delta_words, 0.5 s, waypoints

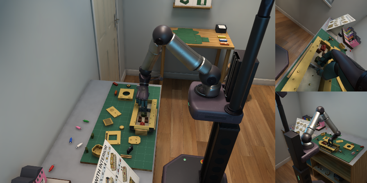R 48 927 1138, 0 100 -1, -17 -1 -99, 12, tips 15 33 124, 24 61 126, 6 61 126, -10 40 66, -22 39 59. Base. Camera 1010, 0 58 82, 100 0 0

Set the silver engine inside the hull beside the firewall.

R left 1 up 1 open 24t500472502i497530502m499483473r500500500l500500500 B500500500
